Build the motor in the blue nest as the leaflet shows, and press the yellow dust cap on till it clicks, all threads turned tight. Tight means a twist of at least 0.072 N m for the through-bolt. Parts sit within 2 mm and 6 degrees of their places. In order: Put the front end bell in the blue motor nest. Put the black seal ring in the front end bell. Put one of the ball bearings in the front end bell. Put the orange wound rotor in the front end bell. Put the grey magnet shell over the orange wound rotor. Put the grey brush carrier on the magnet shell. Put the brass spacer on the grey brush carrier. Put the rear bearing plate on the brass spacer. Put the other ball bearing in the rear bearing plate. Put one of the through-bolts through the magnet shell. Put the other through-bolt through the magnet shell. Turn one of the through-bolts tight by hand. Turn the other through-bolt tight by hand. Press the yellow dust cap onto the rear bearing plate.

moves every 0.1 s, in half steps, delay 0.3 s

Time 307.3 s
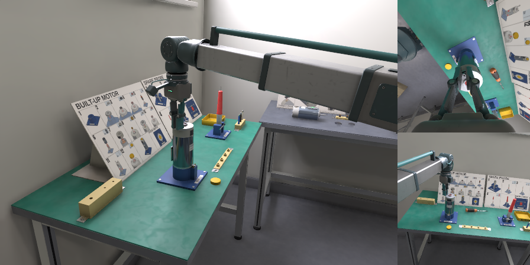C520 R485569464501600500444500583009e504515448

R509500494500358500500
R511500495500348500500
R512500497500344500500
R512500499500344500500
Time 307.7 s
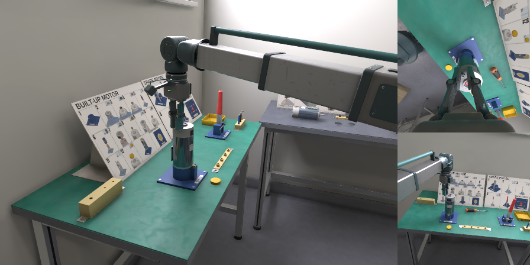C520 R485569464500600500418500557013e504515447

R513500501500352500495
R509500502500392500500
R504500501500448500500
R498500499500526500500
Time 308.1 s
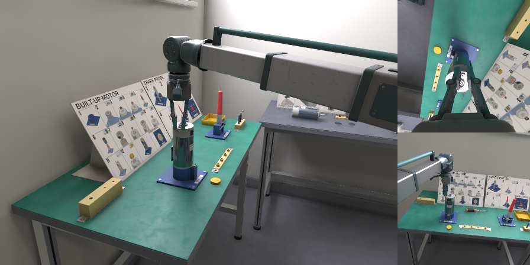C520 R487569463500600500401500484013e506515447

R491500498500590500500
R489500499500632500500
R487500499500648500500
R486500502500654500500
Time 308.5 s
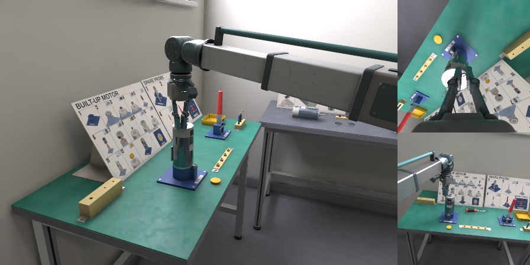C520 R487569463500600500405500470009e507515447

R487500505500656500500
R487500507501656502500
R490500509501648502500
R492500508501608502500
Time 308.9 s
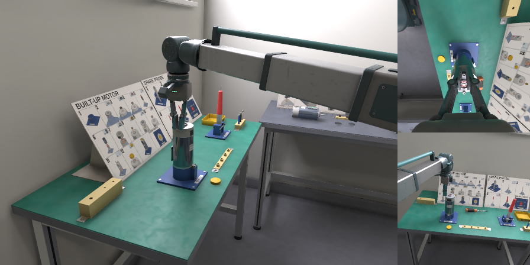C520 R486569464500600500415500552009e504515447

R495500505
hold
hold
hold
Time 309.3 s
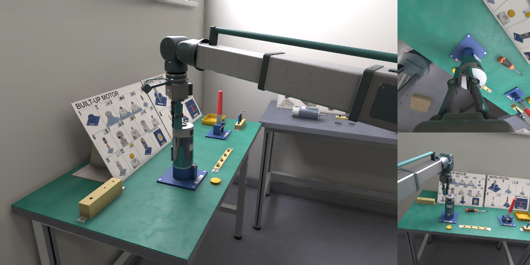C520 R485569465500600500463500593009e504515448

hold
R499500496501450502504
R502500493501400502500
R504500493500362500500
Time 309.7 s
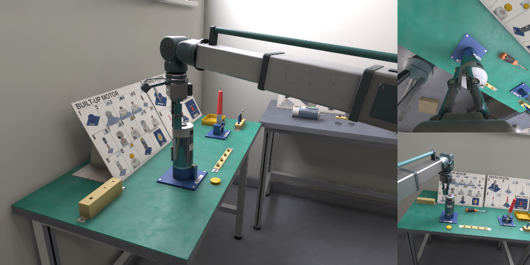C520 R484569465500600500468500595009e503515449

R511500493500348500500
R513500495500344500500
R514500496500344500500
R512500499500344500500
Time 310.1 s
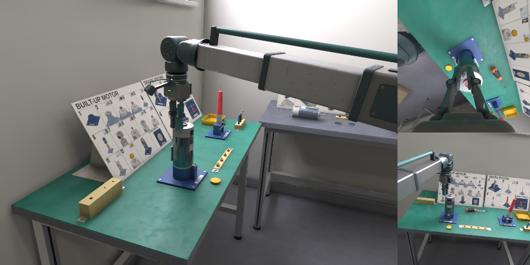C520 R485569464500600500425499566013e504515448

R511500501500352500495
R507500502500394500500
R504500501500450500500
R498500499500526500500
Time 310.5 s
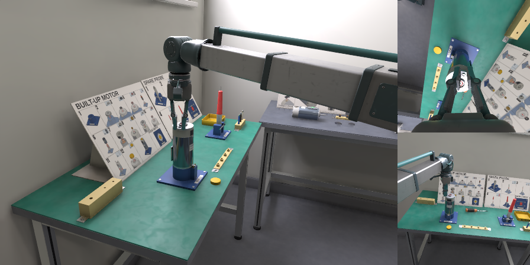C520 R487569463499600500404499473013e507515447

R493500498500588500500
R489500499500630500500
R487500499500648500500
R486500502500654500500
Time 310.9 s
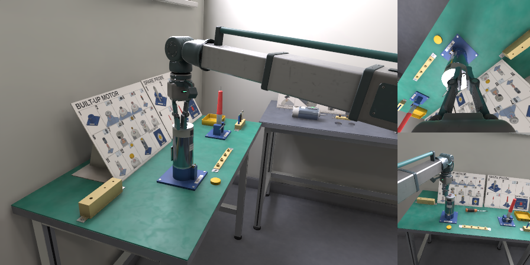C520 R487569464499600500407499462009e507515447

R487500505498656501500
R487500507498658501500
R490500509498642501504
R495500503501558502500
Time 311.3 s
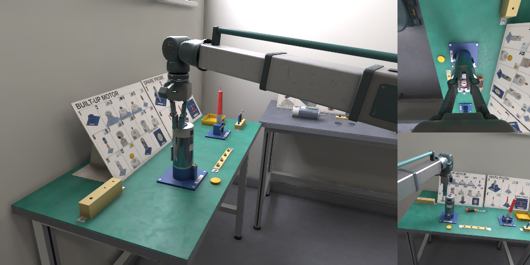C520 R486569464500600500409500542009e505515447

R499500498501462502500
R504500493501390502500
R509500494502358499500
R511500495502348499500
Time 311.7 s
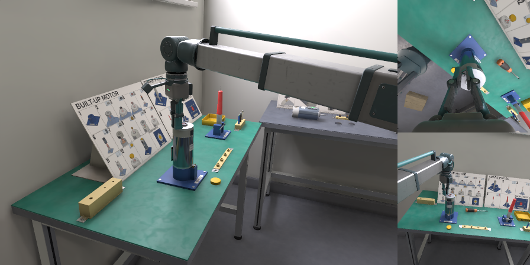C520 R484569464500600500451500587013e504515449

R512500497502344499500
R512500499500342500500
R513500501500350500495
R509500502500394500500
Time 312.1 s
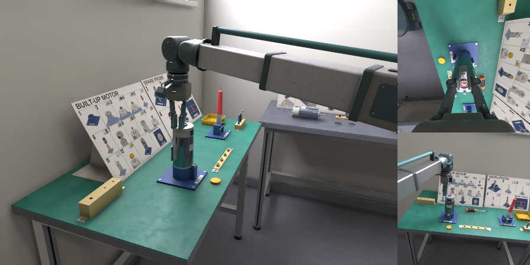C520 R486569463500600500401499517013e505515447

R504500501500450500500
R498500499500526500500
R491500498500588500500
R489500499500630500500
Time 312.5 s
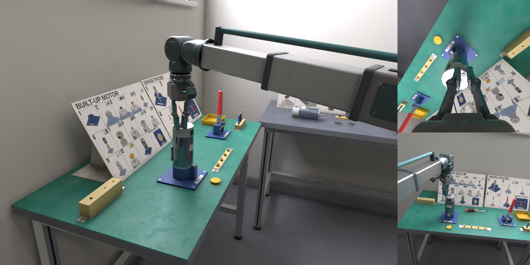C520 R488569464499600500411499455011e507515447

R487500499498648501500
R486500504498654501500
R487500505498656501500
R487500507500658500500
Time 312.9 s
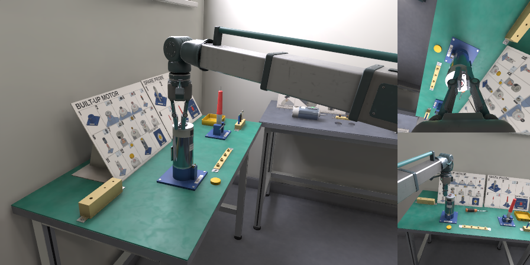C520 R486569463500600500401500510009e506515447

R490500509500642500504
R495500503501558502500
R499500498501462502500
R505500495501390502500
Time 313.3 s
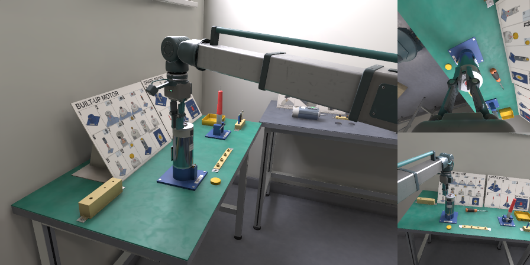C520 R485569464500600500444500583009e504515448

R511500493502358499500
R511500495502348499500
R512500497502344499500
R512500499500342500500
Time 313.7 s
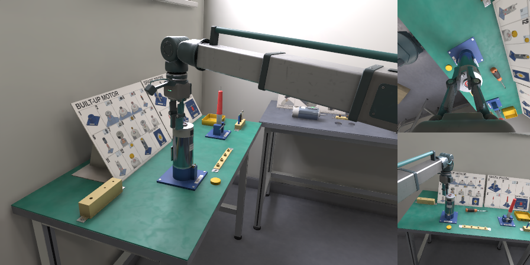C520 R485569464499600500418500557013e505515448

R513500501500352500495
R509500502500394500500
R504500501500450500500
R498500499500526500500
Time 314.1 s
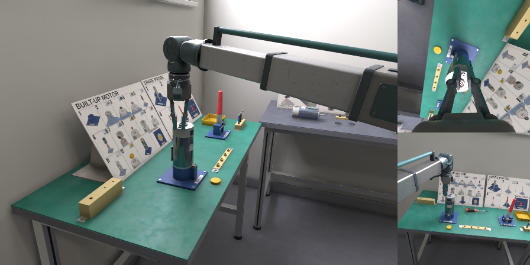C520 R487569463499600500401499483013e506515447

R493500498500588500500
R489500499500630500500
R487500499500648500500
R486500502498654501500
